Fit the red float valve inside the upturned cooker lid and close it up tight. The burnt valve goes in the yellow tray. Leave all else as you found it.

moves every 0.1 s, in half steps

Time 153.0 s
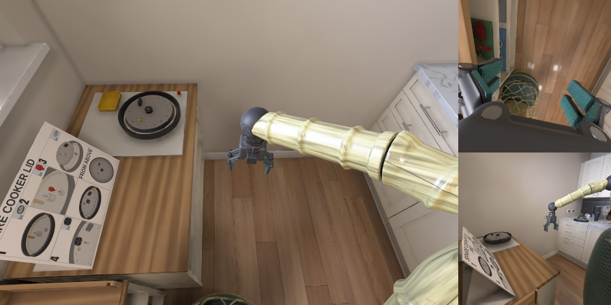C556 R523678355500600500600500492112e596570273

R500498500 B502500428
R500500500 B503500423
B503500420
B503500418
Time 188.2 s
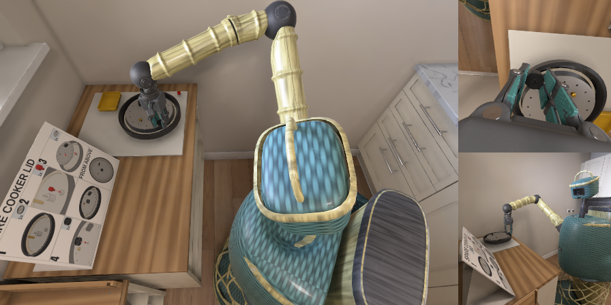C556 R435684408500600500403500525031e545601449

R548524437498590499500e516454466
R535556457498578499500e496468473
R520584477500564500500e477484483
R507588490498548499500e468498492
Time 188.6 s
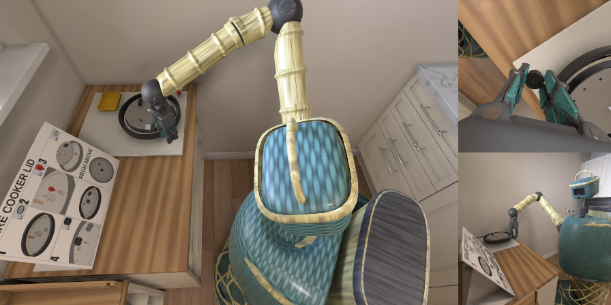C556 R443696398500600500433500574031e545593443

R502574496498534499500e466504495
R500550500500518500500e476504498
R500530500502508501500e487504500
R501514498
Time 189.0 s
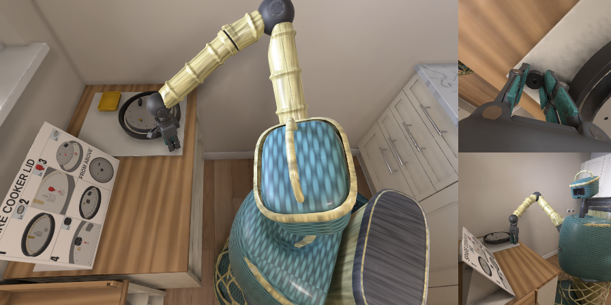C556 R443708398500600500447500585031e539594443

hold
hold
hold
R500498500500500500519
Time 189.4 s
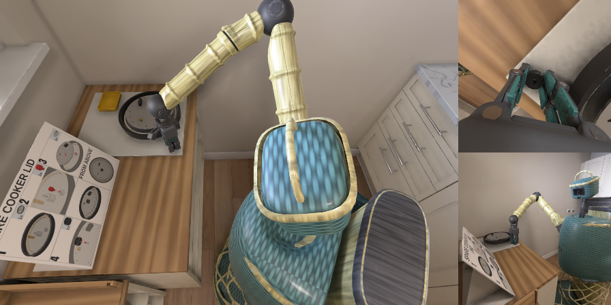C556 R443708398500600500447500585031e539594443

hold
hold
hold
R498498499
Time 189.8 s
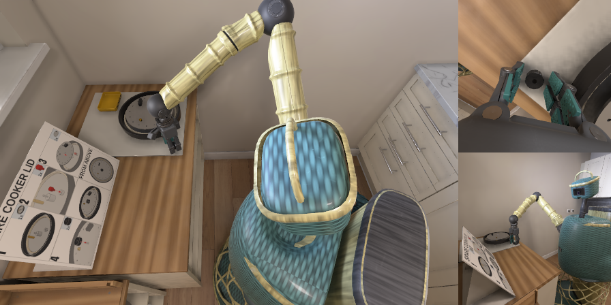C556 R443708398500600500447500585050e539594443

R498494499
R500488500
R500480500
R501470498500502500500
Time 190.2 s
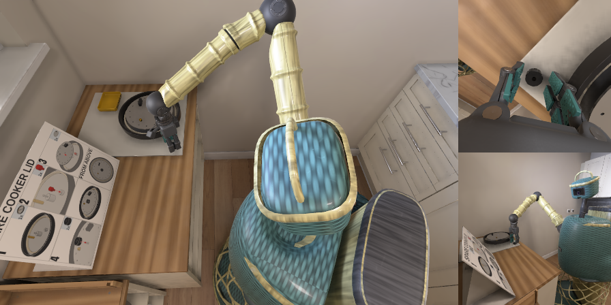C556 R443706398500600500447500585050e540593442

R501446498500512500500
R496422503500526500488e530472482
R482410520500550500500e524464472
R462416545500574500500e508458461
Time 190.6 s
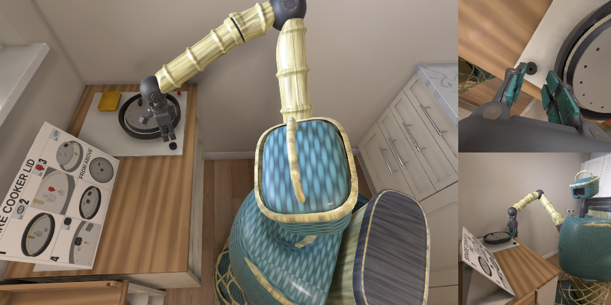C556 R441691400499600500465500594039e546588438

R438448571501594498500e477464458
R420480593501604498500e448474458
R411500604500608500500e429482459
R412502607502610501500e422488460
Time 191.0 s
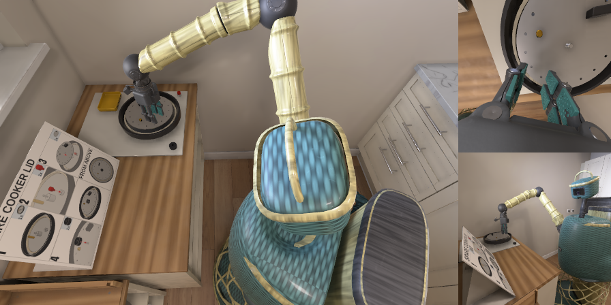C556 R423684421500600499547501588038e537582430

R416500604503608499500e415496460
R415500602503606499500e411504463
R422502592504596502500e415510467
R435504578504580502500e426512473
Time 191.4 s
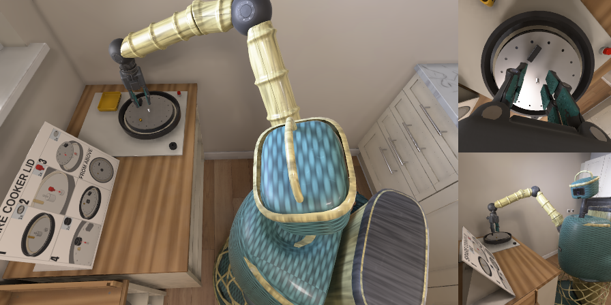C556 R406684442500600499594500533038e519583422

R455506553504558502500e444512481
R471510532504538502500
R490510515502518501500
hold
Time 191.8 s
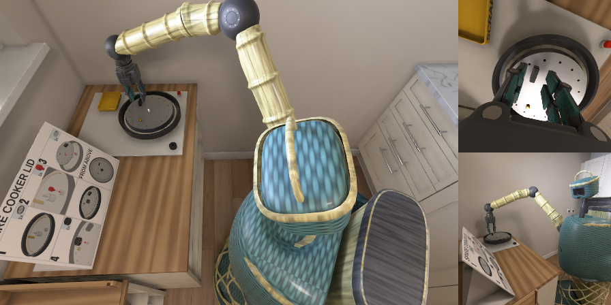C556 R401685448500600500600500509038e510585420

R500502500
hold
hold
hold
hold
